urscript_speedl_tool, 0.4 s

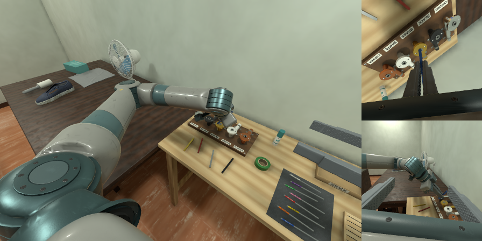R 300 255 241, -66 7 74, 75 13 65, 128. L 196 449 539, 30 75 59, -48 -41 77, 6. Camera 601, 0 65 76, 100 0 0

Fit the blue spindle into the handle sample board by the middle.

speedl(in_tool([0.000, 0.000, 0.000, 0.00, 0.00, 0.00]), a=5) # right
rq_move(0) # right
speedl(in_tool([-0.049, -0.065, 0.035, 0.19, -0.38, -0.87]), a=5) # left
rq_move(255) # left
